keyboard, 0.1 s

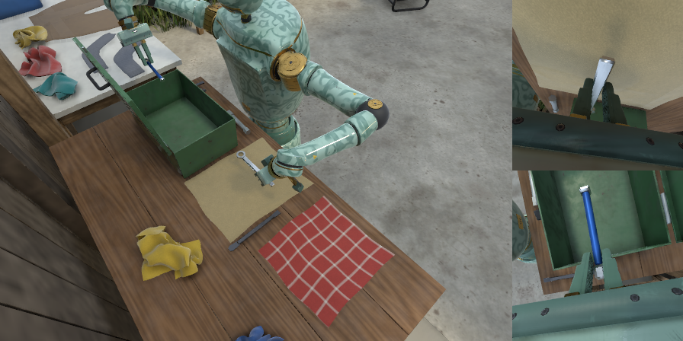R -429 629 987, 29 88 -37, -78 0 -62, 15. L 10 792 561, -33 85 41, -78 0 -63, 15. Base. Camera 863, -2 81 59, 100 2 0

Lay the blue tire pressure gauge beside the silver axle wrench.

R> d9 s10 x15 L> d3 f11 w2 x15
